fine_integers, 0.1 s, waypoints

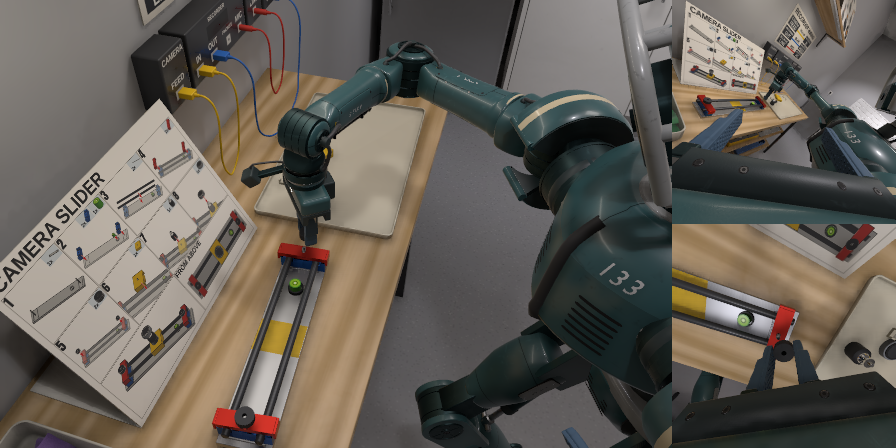R 428 -281 86, 0 0 -100, 20 -98 0, 26. L 308 243 307, 19 -97 -13, -88 -22 42, 110. Base. Camera 482 395 792, -11 -69 -71, -99 15 0
42798,-28073,8612,31220,3171,41,2585,30752,24255,30692,16009,-8184,9716,11000,0,0,0

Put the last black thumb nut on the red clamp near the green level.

43573,-27389,8341,31161,3109,-138,0,30750,24259,30696,16008,-8185,9717,11000,11,12,2
